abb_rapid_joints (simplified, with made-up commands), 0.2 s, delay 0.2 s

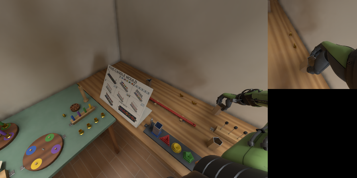R joints -59 95 52 21 121, 330 -743 905, 0 1 -100, 86 -50 -1, 38, tips 15 19 124, 24 72 125, 6 71 125, -10 42 57. Torso joints 733. Base. Camera 126 -31 1493, 67 -27 -69, -37 -93 0
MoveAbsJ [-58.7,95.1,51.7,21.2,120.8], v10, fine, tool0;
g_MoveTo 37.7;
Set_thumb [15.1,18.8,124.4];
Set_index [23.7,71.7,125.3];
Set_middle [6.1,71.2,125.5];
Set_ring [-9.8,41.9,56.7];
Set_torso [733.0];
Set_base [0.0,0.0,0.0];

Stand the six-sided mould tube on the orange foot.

MoveAbsJ [-58.6,95.1,51.6,21.3,120.8], v150, fine, tool0;
g_MoveTo 22.7;
Set_thumb [16.9,40.0,120.3];
Set_index [22.6,61.7,123.3];
Set_middle [5.7,60.1,121.7];
Set_ring [-9.8,42.3,56.2];
Set_torso [781.1];
